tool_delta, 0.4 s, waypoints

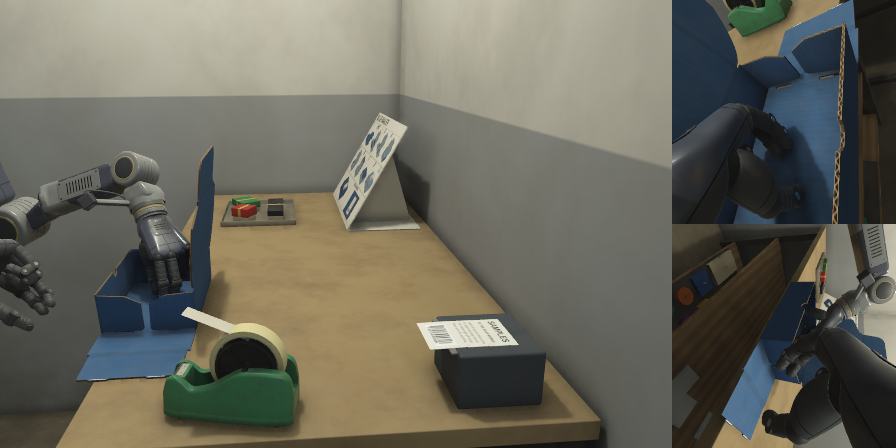R -417 330 736, 71 71 6, -9 0 100, 46, tips 15 16 124, 23 77 125, 7 77 125, -10 40 66, -22 39 59. L -320 405 987, 0 100 0, -63 0 78, 38, tips 15 -19 124, 24 -74 125, 6 -70 124, -10 -40 64, -21 -39 57. Base. Camera 422, 0 27 96, 100 1 0

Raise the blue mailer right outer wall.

R500500499500500500500t500500500i500500500m500500500r500500499l500500500 L501502512499500500495t500495500i500502500m500498501r500500496l501499497 B500500500
